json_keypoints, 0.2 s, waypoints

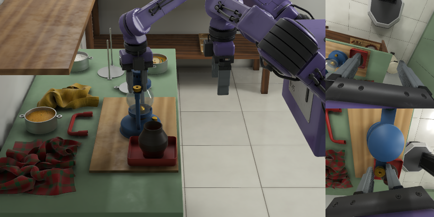R 562 -249 204, 0 0 -100, -98 -19 0, 33. L 343 -18 332, 0 0 -100, 0 100 0, 94. Base. Camera 569 1257 972, -5 -87 -49, -100 6 0
{"right": {"points": [562.0, -249.1, 324.2, 587.6, -244.3, 204.1, 535.8, -254.1, 204.3]}, "left": {"points": [343.3, -18.1, 451.7, 343.3, 38.8, 331.6, 343.4, -75.2, 331.7]}, "base": [0.0, 0.0, 0.000]}

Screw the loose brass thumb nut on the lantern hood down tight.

{"right": {"points": [561.9, -248.6, 323.9, 579.7, -229.7, 203.8, 543.6, -268.0, 204.0]}, "left": {"points": [343.1, -18.0, 451.5, 343.1, 39.0, 331.5, 343.2, -75.0, 331.6]}, "base": [-0.2, 0.0, 0.000]}
